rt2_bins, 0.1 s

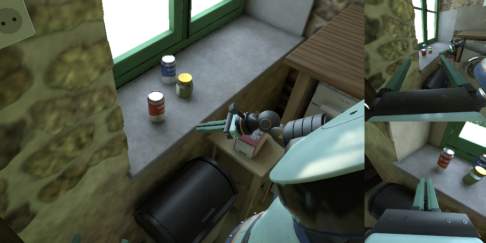R 329 -438 728, 88 -1 -47, 4 -99 10, 5. L 384 69 927, 19 -98 -7, -98 -20 5, 80. Camera 182 227 1500, 21 -64 -74, -95 -32 2

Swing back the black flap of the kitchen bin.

0 132 134 111 129 140 134 255 128 128 128 128 128 128 0
